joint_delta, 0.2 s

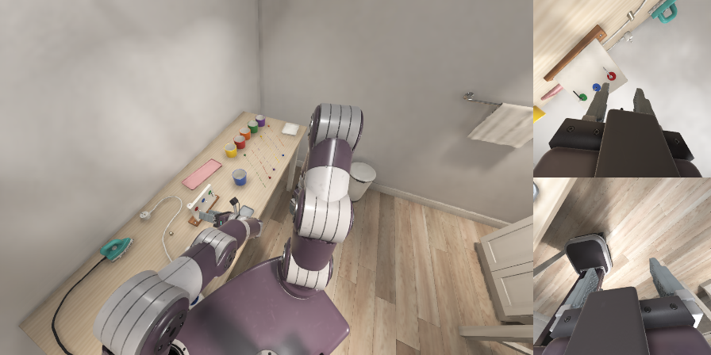R joints 45 15 26 120 0 19 -45, 268 -395 938, 0 0 -100, 0 -100 0, 94. L joints -58 43 70 35 99 -84 100, 459 -32 930, 79 59 -18, -30 62 73, 46. Torso joints 735. Base. Camera 7 -45 1608, 55 -35 -76, -54 -84 0

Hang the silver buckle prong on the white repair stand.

done
